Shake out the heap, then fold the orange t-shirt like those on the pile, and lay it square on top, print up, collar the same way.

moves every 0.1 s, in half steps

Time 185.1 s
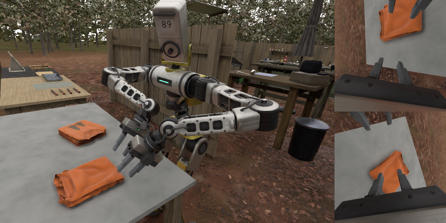C521 R462606404447575461429436472038e439546472 L473606375435576493571564528038e579550379

hold
hold
B496500495
B490500485
B483500473
R500498502 L498498502 B476501463
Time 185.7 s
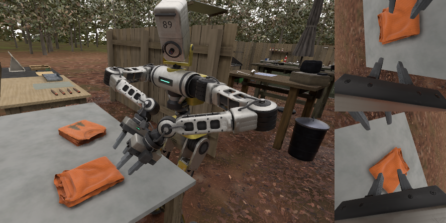C521 R461606409446575463428436475038e441546478 L471606380435576495573564525038e577550379

B469501454
B463502446
R500498502 B459502438
L500500502 B455503432
B452503427
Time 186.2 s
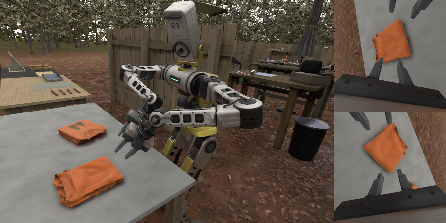C521 R460606436439576475424436491038e455546508 L464606405435576509576564509038e567550382

R500500500 B449504423
B448504421
B448504421
B449504422
B450504424
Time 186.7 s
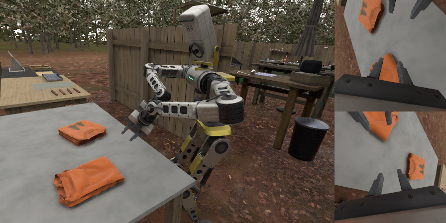C521 R469606472435575494425436514038e485546542 L463606441441576528576564486038e556550388

B453503428
B457502434
B461502441
B466502449
R500500498 L500500498 B472501458
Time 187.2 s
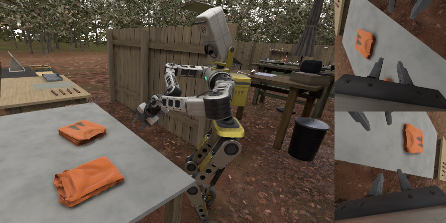C521 R484606498435575509430436531038e516546562 L471606470449576541570564468038e548550396

B479501468
L498500498 B486500478
B493500489
R500500498 L500500498
hold
